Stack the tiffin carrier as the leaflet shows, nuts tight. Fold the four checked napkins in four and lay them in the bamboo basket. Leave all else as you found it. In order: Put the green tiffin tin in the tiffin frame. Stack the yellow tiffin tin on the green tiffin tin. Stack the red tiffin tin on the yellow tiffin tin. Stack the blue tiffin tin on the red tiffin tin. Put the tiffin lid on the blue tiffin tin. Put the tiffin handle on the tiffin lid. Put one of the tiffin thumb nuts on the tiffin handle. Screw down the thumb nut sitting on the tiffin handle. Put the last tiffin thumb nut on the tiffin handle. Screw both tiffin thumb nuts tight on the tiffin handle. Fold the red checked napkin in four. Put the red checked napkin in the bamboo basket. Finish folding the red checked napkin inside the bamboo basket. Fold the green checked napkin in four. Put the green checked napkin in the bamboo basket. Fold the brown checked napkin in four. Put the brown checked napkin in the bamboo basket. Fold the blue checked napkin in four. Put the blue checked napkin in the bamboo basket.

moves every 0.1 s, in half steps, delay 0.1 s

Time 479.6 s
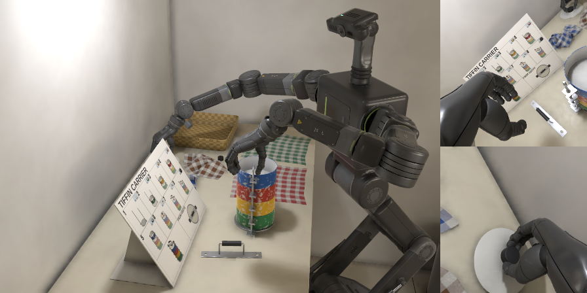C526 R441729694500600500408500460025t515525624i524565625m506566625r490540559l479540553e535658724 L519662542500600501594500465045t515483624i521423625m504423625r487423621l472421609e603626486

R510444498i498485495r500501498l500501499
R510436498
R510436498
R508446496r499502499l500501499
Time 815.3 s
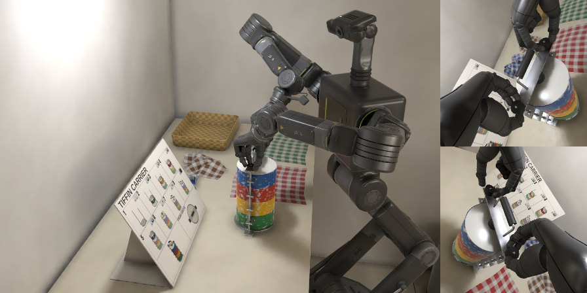C526 R537672606500600500410500456016t515536624i524564625m506569625r490543556l478541551e534595687 L524671567499600501555501417025t515473624i524433625m505434625r490457556l478458551e590619490

hold
L502498501500496500500t500501500m501499500r500502503l500501501
L502498501500486500500i499499501m501499501r500502506l501502505
L503498503500474500500r500502506l500502504
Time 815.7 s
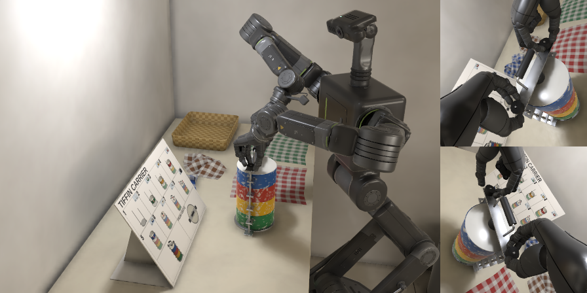C526 R537672606500600500410500456016t515536624i524564625m506569625r490543556l478541551e534595687 L524671567499600501558501419027t515474624i524432625m506432625r490459559l478459552e590619490

L503498503500462500500r500500503l501502504
L502498501500454500500t500501500r500500502l500501504
L502496501500450500500r500500502e508462512
L503498503500454500500
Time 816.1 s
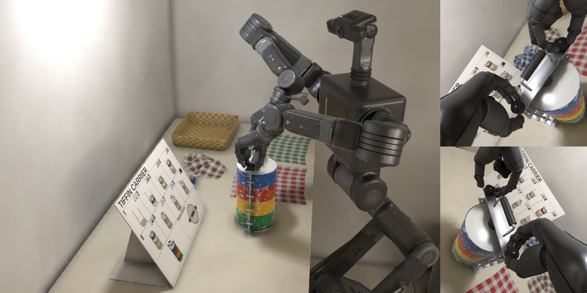C526 R537672606500600500410500456016t515536624i524564625m506569625r490543556l478541551e534595687 L524672567499600501579501438028t515475624i523432626m506431625r490460563l478461558e592614491

L503498503500464500500r500500502l501500502
L502498501500476500500r500500502
Lr500500502
L502498501
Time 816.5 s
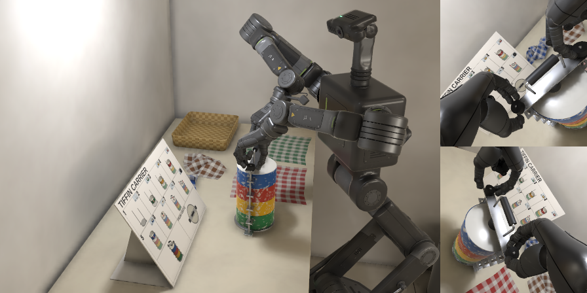C526 R537672606500600500410500456016t515536624i524564625m506569625r490543556l478541551e534595687 L524671567499600500589501454028t515475624i523432626m506431625r490460565l479461560e592611493

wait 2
Lt500497501i500506500m500505500
hold
Lt500496501i500506500m500505500
Lt500495500i500500499m500505500
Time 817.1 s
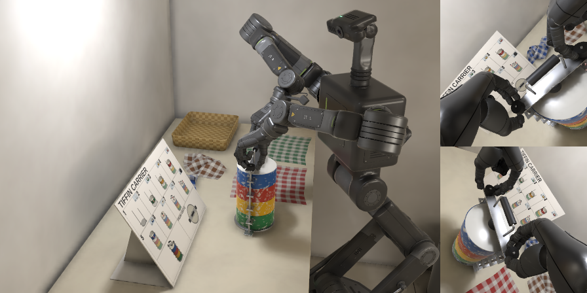C526 R537672606500600500410500456016t515536624i524564625m506569625r490543556l478541551e534595687 L524671567499600500589501454023t515473625i524435626m506435626r490460566l479461560e592611493

Lt500494500m500501500
Lt501493498i500506498m500503498
Lt502483494i499513497m500509496r500500498l500500498
Lt503476491i498516496m499513494r500500497
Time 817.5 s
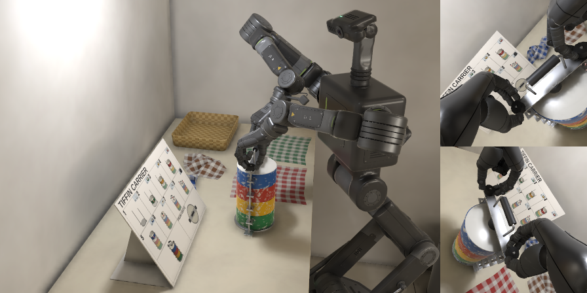C526 R537672606500600500410500456016t515536624i524564625m506569625r490543556l478541551e534595687 L524671567499600500589501454019t515470625i524435625m506436625r490460566l479461560e592611493

L502498501500502500500l501500497
L503498503500504500500r500500497l501499497
L503498503500510500500r500500497
L502498501499514502500l500500497
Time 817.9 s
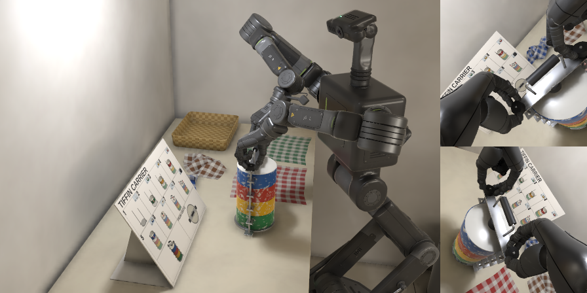C526 R537672606500600500410500456016t515536624i524564625m506569625r490543556l478541551e534595687 L524672567499600501588501452017t514469624i524437626m505438625r490460562l479461556e592611493

L502496501499518502500m500510496r500500497l500500498
L502496501500518500500
L502498501500520500500r500499497l500499498
L502498504500520500500
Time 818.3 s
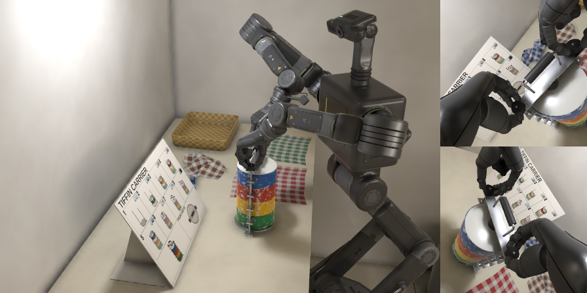C526 R537672606500600500410500456016t515536624i524564625m506569625r490543556l478541551e534595687 L524671567499600501582501442016t516469624i524437626m505439625r490460559l479461554e592613491

L502498504500520500500t501473489i497516494m500510495l500499498
L503498503500520500500t501470487i497517494m500511495r499499498e500506497
L503498503500520500500t501467485i497519493m500512494l500499499
L503496503500520500500t500468486r499499499l500499499
